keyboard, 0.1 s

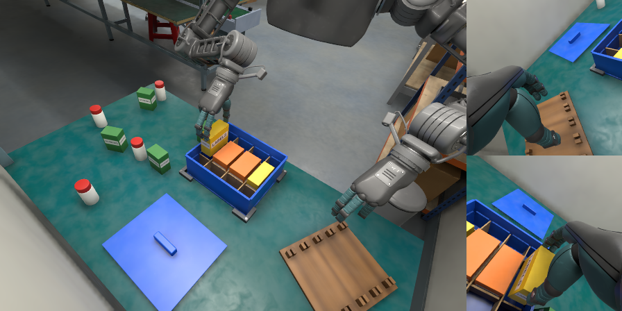R -14 478 536, 0 100 0, -61 0 -79, 83, tips 14 -2 125, 24 96 126, 6 96 125, -10 42 56. L 301 452 275, 0 100 -1, 82 0 57, 70, tips 15 -4 124, 24 -89 126, 7 -89 126, -10 -40 66. Base. Camera 630, 6 74 67, 100 -8 0

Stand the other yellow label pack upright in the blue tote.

R> f10 x15
